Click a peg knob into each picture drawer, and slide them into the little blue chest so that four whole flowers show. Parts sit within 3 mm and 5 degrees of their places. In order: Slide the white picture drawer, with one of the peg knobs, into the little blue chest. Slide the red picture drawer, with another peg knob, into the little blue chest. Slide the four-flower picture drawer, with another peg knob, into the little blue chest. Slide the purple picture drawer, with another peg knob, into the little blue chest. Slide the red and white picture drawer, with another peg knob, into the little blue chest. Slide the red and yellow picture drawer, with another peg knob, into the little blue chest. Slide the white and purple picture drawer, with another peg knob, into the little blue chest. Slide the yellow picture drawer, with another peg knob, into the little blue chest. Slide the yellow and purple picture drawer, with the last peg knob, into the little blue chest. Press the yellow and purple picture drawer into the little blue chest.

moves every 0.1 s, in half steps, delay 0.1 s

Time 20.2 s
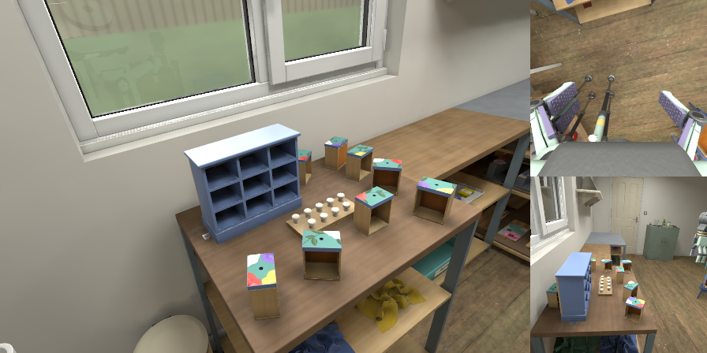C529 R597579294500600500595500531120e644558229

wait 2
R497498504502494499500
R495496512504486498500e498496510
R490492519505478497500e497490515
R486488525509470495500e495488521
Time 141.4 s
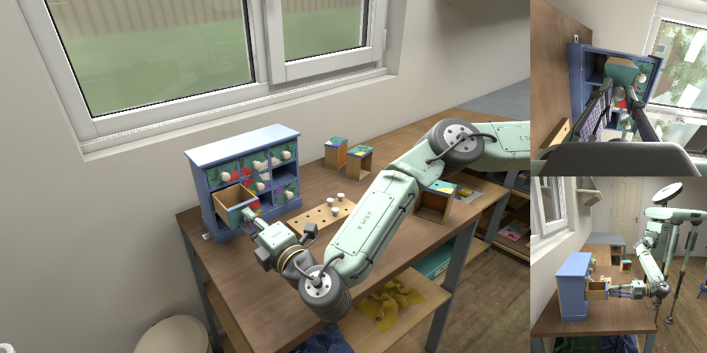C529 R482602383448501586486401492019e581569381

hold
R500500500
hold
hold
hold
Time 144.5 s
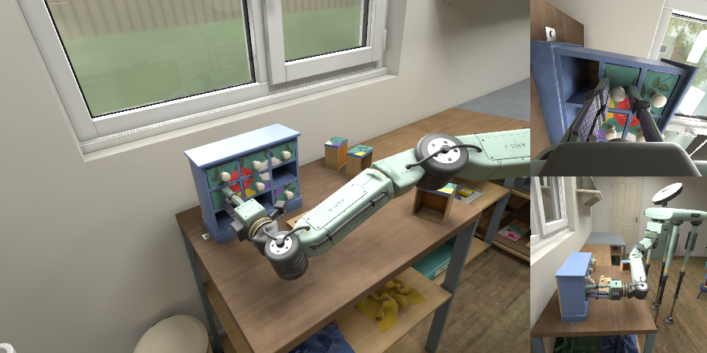C529 R469602405448500586486401492030e581579387

R516500475
R524500460
R530500454497500499500
R535502459489502497500
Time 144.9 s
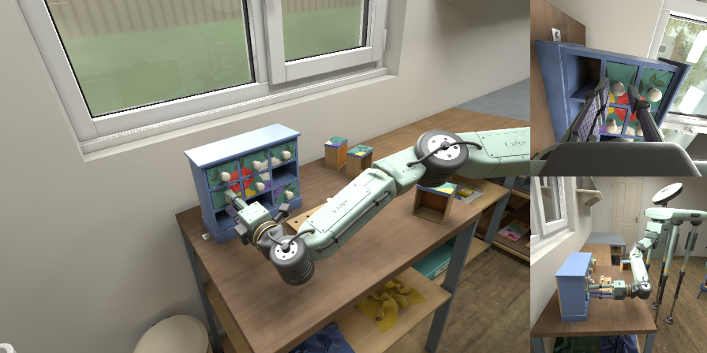C529 R473602399448500585486401492030e581576388

R540502474483506493500
R545506492475508491500e506464533
R550510500467508488500
R554510512462510489500
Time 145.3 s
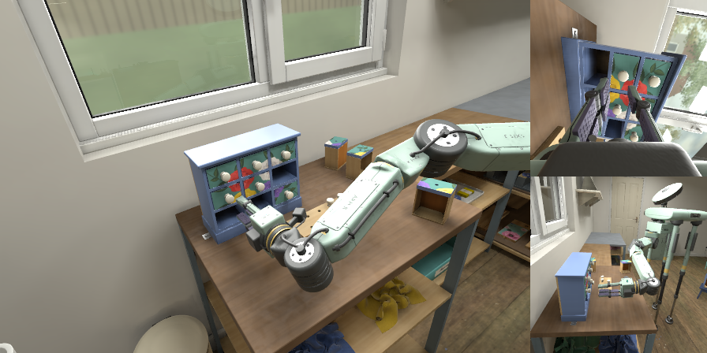C529 R480603394450512586482402503030e582572392

R555512518461510487500
R557512526463510486500
R558512532463510486500
R561512538461510487500e526484579
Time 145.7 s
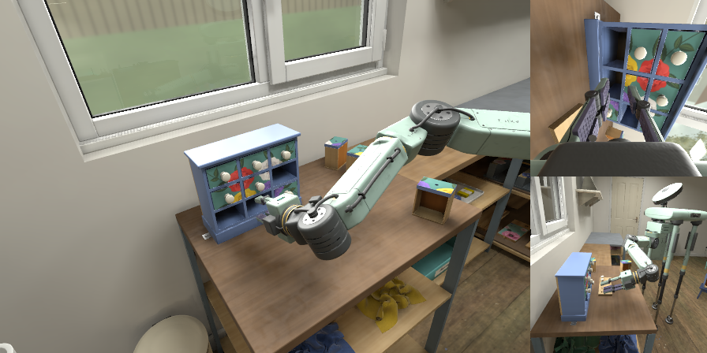C529 R491605397457538582475408529030e585566405

R560514540461510487500e532488581
R561514542461510487500e537494582
R562514544463510486500
R561514547463510486500e544502578
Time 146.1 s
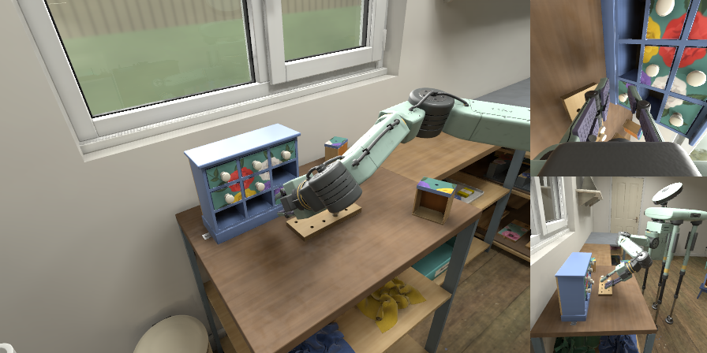C529 R504608405466562571470422555030e591564422

R559514548462510484500e550486573
R560514549460510485500e556490575
R559514546461510487500e553506569
R556514545461510487500e554520567
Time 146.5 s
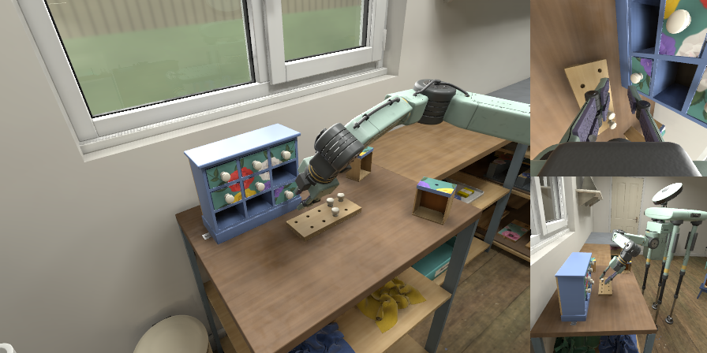C529 R517611414477582553467442575030e601562438

R551514545463508486500e552524559
R549512544460510485500
R545512537461510487500
R540510533463508486500
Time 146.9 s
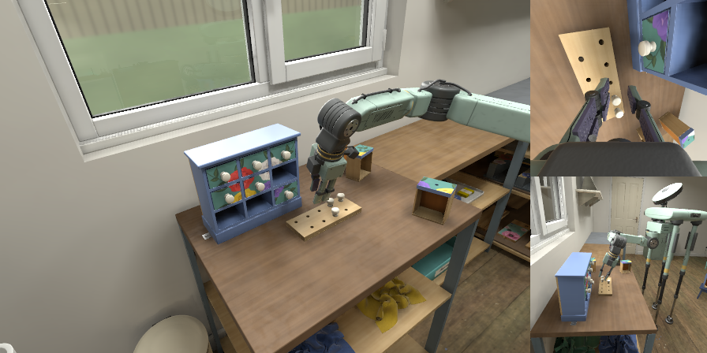C529 R528613423488595530468468589030e612567450

R537508530463508486500e537516530
R529506525468508487500e533496523
R522504520477506492500e522494516
R512504510488502495500
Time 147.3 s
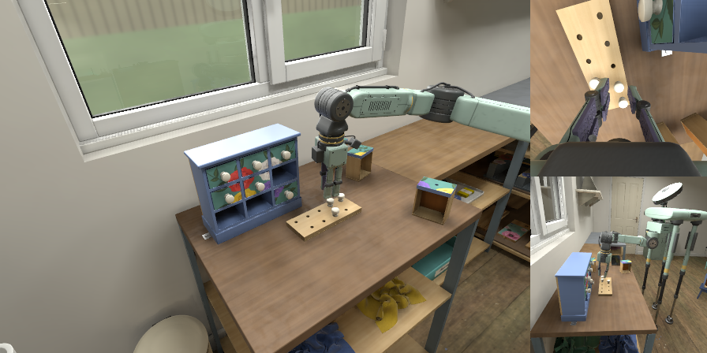C529 R536615430499600504472496596030e621570458

R504502503
hold
R500498500500500500500
R500502500
R500514500
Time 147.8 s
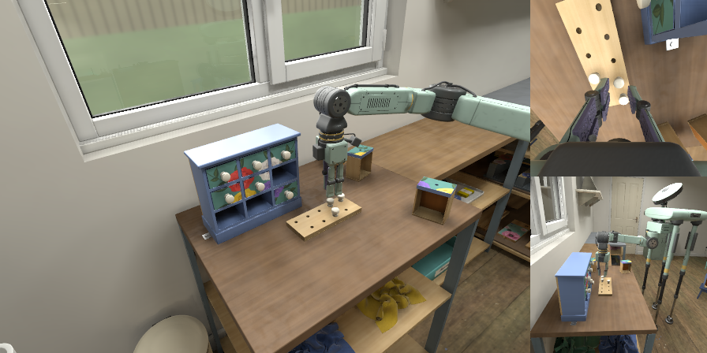C529 R537615430500600500472500596030e621571458

R501526502
R501536502
R500540500
R500536500
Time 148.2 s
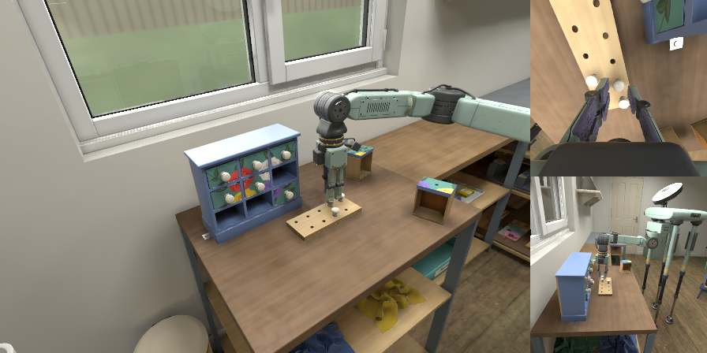C529 R537620431500600500472500596030e622573458

R500528500
R500518500500502500500
R500510500
hold
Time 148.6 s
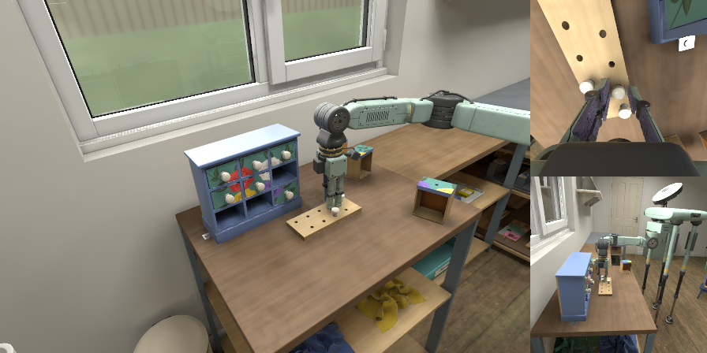C529 R537626431500600500473500596030e622577459

hold
R500500500500500500470
hold
hold
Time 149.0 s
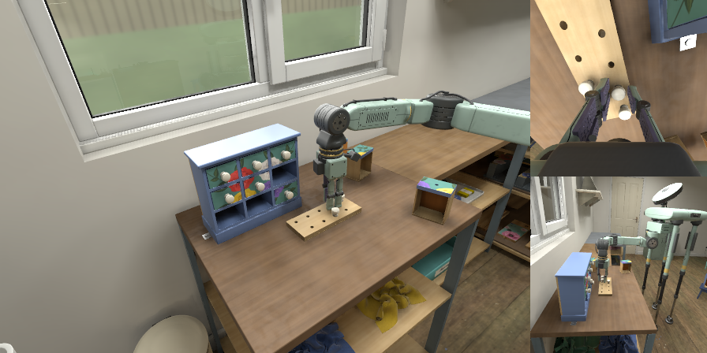C529 R537627431500600500473500596028e622577459

hold
hold
hold
hold
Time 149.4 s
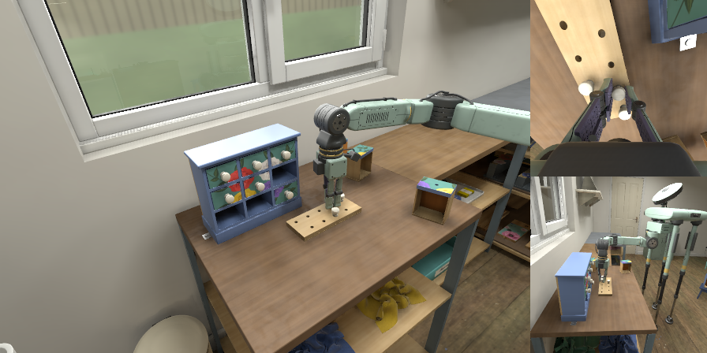C529 R537627431500600500473500596019e622577459

hold
hold
hold
R500490500e503488501
R500480500
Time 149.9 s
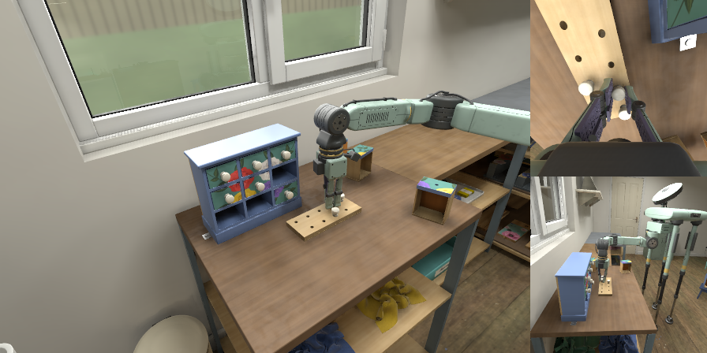C529 R537627431500600500473500596019e622576459

R500464500
R501454502
R503448519
R510452540
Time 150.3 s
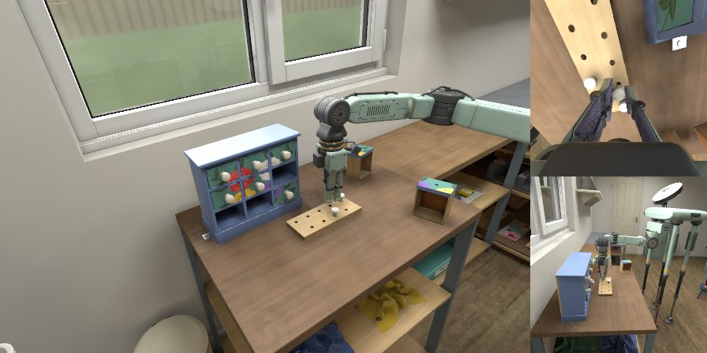C529 R537620431500600500473500596019e622573459

R515454562e524472512
R520458576e531474515
R523460590e536474517
R527464597500502500500e542460516
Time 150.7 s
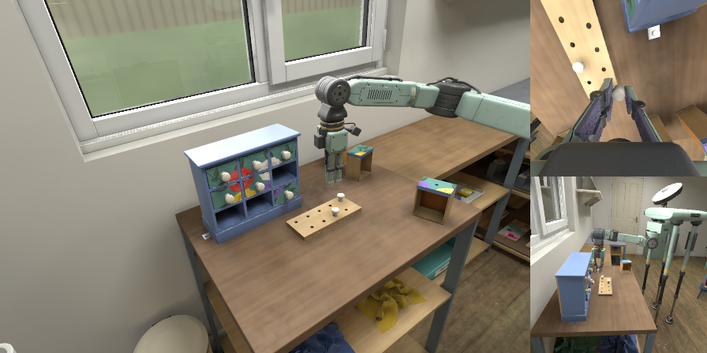C529 R540610442500600500473500596019e626568461

R530466607e542460514
R531468608e533474512
R530472607e525486509
R531474608502502499500e523486506
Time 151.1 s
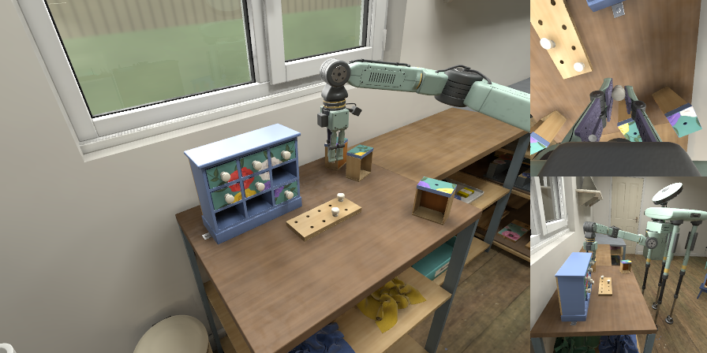C529 R546603463500600499474501597019e634562464

R530478607e515488503
R527480601e504490500
R525484593e501492497
R524484587503502501500e498492496
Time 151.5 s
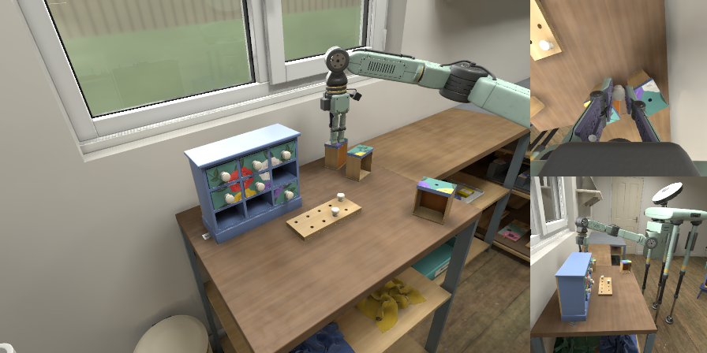C529 R552598485500600499475501597019e637559464

R520488571e494494497
R514492552e491494496
R506498528
hold
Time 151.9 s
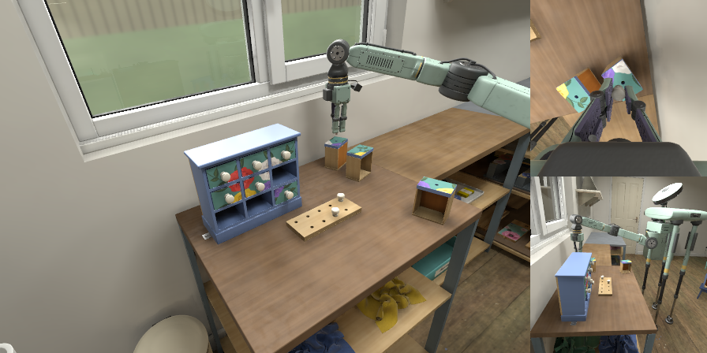C529 R557595501500600500476500597019e635558463

R500500500500500500500
hold
hold
R500512500500502500500
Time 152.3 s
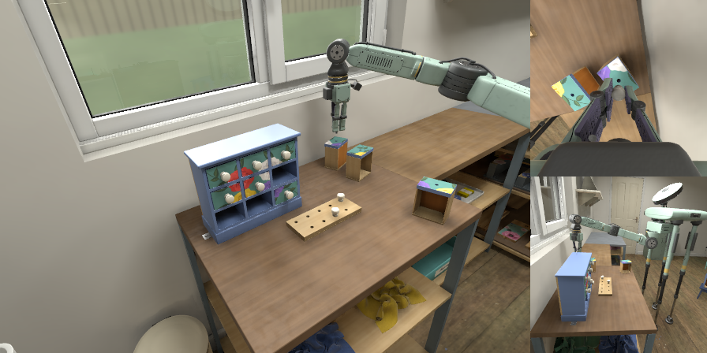C529 R557595501500600500476500597019e635558463

R501524502
R501530502
R500528500
R500526500
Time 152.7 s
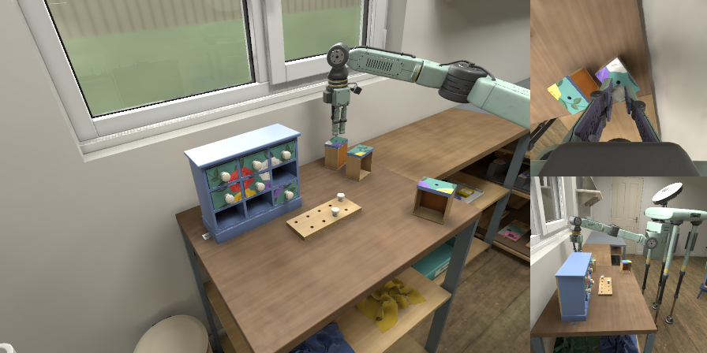C529 R557599501500600500477500597019e636560464

R500524500
R500520500
R500516500
R500516500
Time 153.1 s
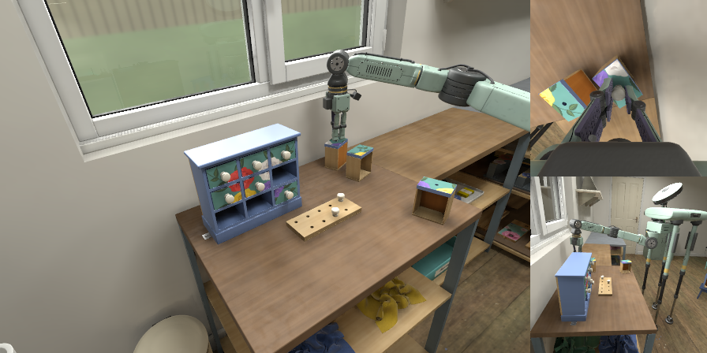C529 R557604501500600500477500597019e637563465

R500514500
hold
hold
R500504500
R500498500
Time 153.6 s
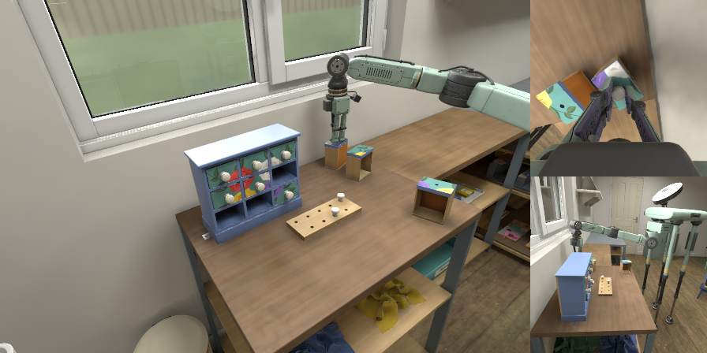C529 R557606501500600500477500597019e637564466

R500488500
R502476499
R502470499e497478495
R500474500
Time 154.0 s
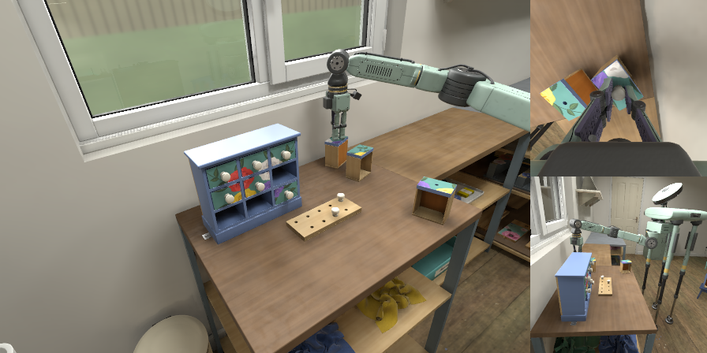C529 R557603501500600500477500597019e637563465

R498484501
hold
hold
hold
R504496498506502503500
